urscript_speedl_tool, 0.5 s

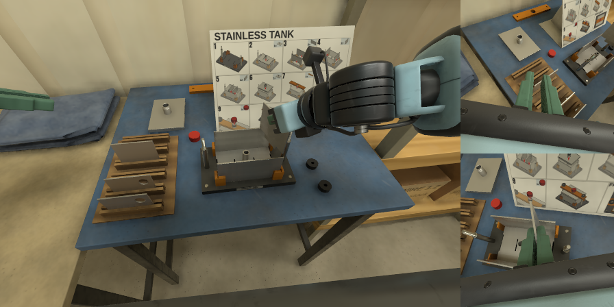R 102 298 354, -31 71 63, 90 0 44, 3. L -346 222 310, 52 59 62, 76 0 -64, 13. Base. Head -5 50. Camera 465, 0 77 64, 100 0 0

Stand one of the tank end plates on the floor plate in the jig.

speedl(in_tool([-0.028, 0.005, 0.025, -0.09, 0.00, 0.09]), a=5) # right
rq_move(255) # right
speedl(in_tool([0.000, 0.000, 0.000, 0.00, 0.00, 0.00]), a=5) # left
rq_move(225) # left
set_base([0.000, 0.000, 0.000])
set_head([0.00, 0.00])
